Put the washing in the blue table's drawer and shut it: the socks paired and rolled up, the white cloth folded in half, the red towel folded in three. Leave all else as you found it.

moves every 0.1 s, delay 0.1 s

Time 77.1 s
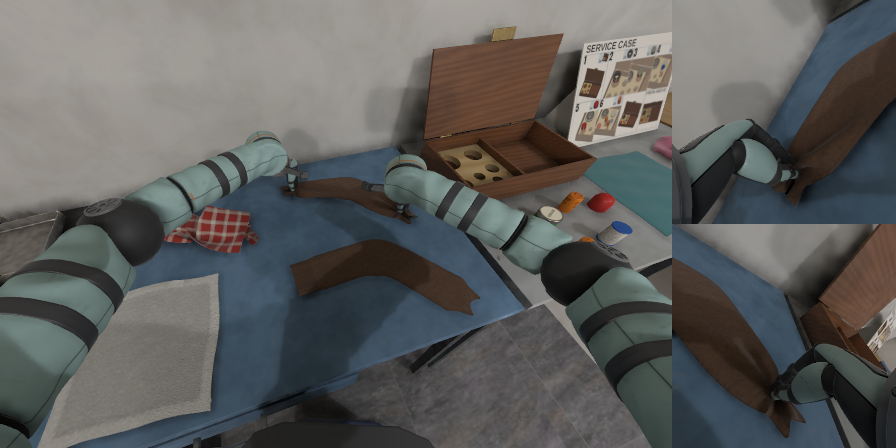C550 R542621363500600500551500586000t512534605i517538604m503543606e583576288 L469621386500600500489500401000t512469605i517458605m502458606e428566299 E502538

R503462488 L502461488e484480501
R505459478 L504460478
R506460471e520485497 L506460470t503475490
R507465470 L507464469
R505479481 L505479481
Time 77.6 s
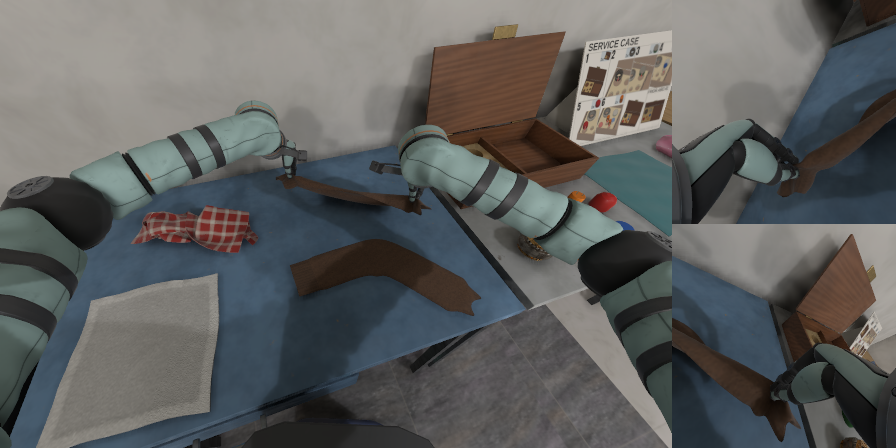C550 R545603353500600501551499586000t512534605i517538604m503543606e591570287 L471603376500600501489501401000t512469605i519459605m502458606e418557298 E502538

R501492494 L502493493m502508496
hold
hold
R500498498
L500497498500500501500
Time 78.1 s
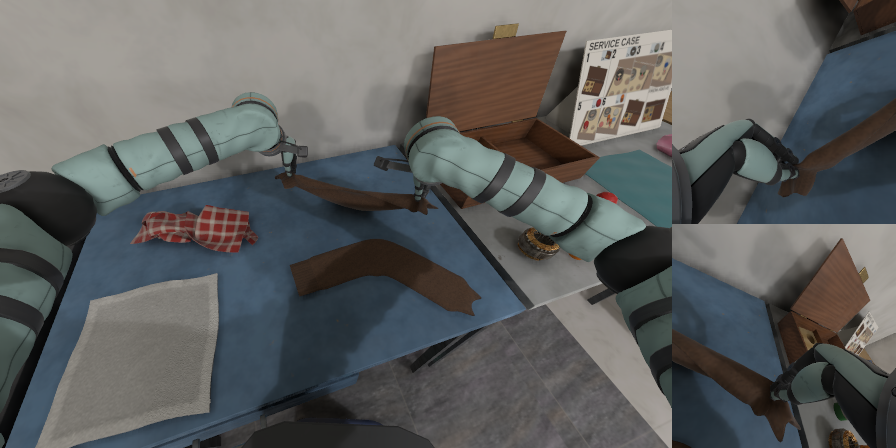C550 R545599350500600500551500586000t512534605i517538604m503543606e594568286 L472600372500600500489500401000t511469605i519459605m502458606e415554297 E502538

hold
hold
hold
hold
hold
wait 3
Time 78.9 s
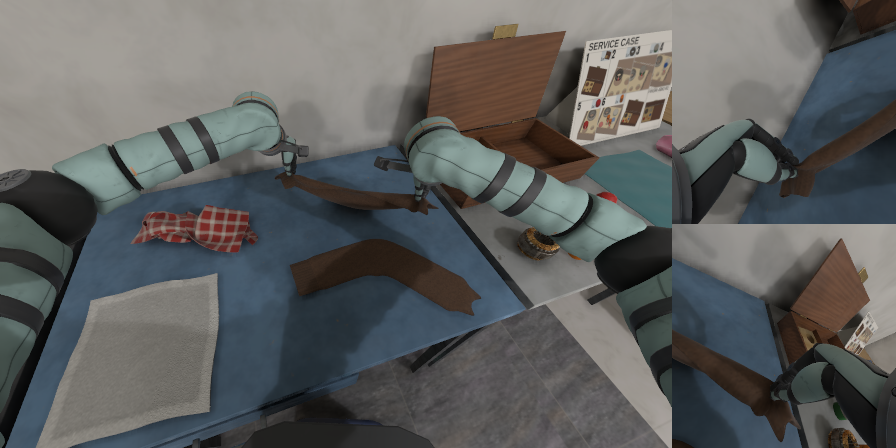C550 R546599350500600500551500586000t512534605i517538604m503543606e594567286 L472599372500600500489500401000t510468605i519460605m502458606e415554297 E502538

hold
R505499491500499500500 L505499487500498500500
R511500482500497500500 L510500474500497500500
R517500475500495501500 L514500464500497500500
R521500470500494500500 L517500456500496500500
R522500469500495500500 L518500454500495500500
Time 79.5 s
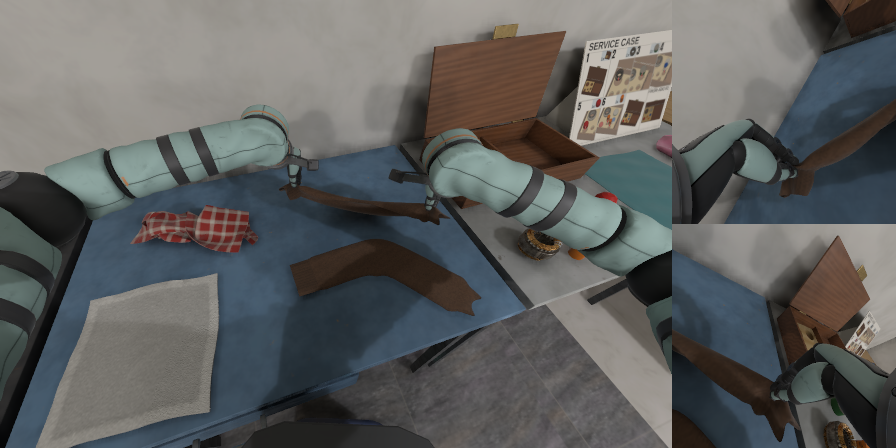C550 R552600340500600500545500589000t512534605i517538604m503543606e605568279 L478600358500600501494501400000t510468605i519460605m502458606e411553296 E502538

R521501469500495500500 L518501454499495500500e502495501
R520502470499494500500 L517503454499495500500e505495502
R518504470499494500500 L516504455499496500500e507498503
R510510472 L509511462499497500500
R503517474 L502517471
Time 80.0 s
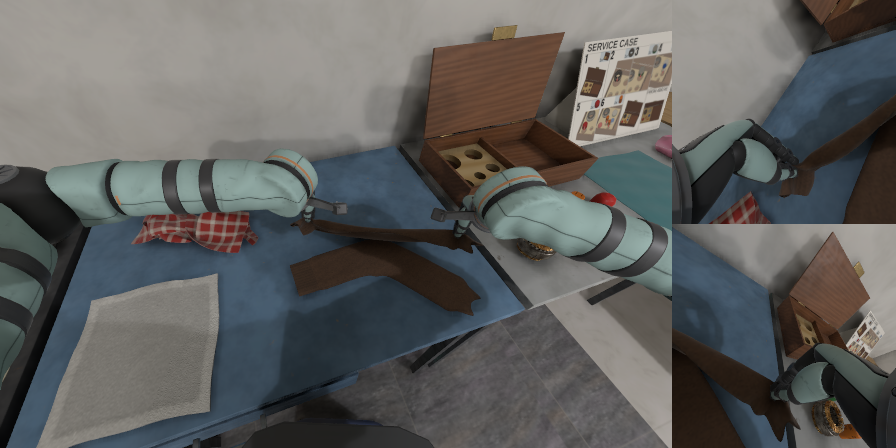C550 R562603325500600501537500593000t512534605i517538604m503543606e617567267 L486603336500600501502501400000t510468605i519460605m502458606e412552297 E502538

R498520476 L498520476
R497521477 L497522476
R497520478 L497521477
R497519479 L497519478
R497516480 L497516480
